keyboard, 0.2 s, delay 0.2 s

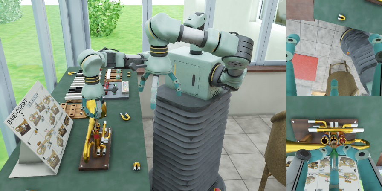R -203 522 917, 1 100 1, -44 1 -90, 11, tips 0 -14 146, 11 6 146, -12 7 146. L 53 374 799, 0 100 0, -73 0 69, 142, tips 0 82 147, 71 -41 147, -71 -41 147. Base. Camera 735, 0 43 90, 100 0 0

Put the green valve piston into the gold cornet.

R> f18 q1 x11
